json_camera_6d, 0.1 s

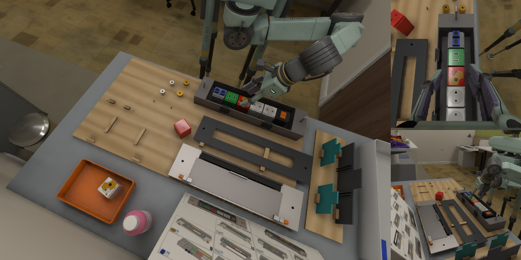R 184 -120 646, -45 22 87, 38 -83 41, 56. Base. Camera 624, 4 -42 -90
{"arm": {"position": [0.184, -0.120, 0.646], "rotation": [-0.806, -0.517, -0.290, 0.385, -0.828, 0.407], "gripper": 0.056}, "base": [0.000, 0.000, 0.000]}

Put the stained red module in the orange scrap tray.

{"arm": {"position": [0.185, -0.120, 0.647], "rotation": [-0.806, -0.516, -0.289, 0.385, -0.828, 0.408], "gripper": 0.056}, "base": [0.000, 0.000, 0.000]}
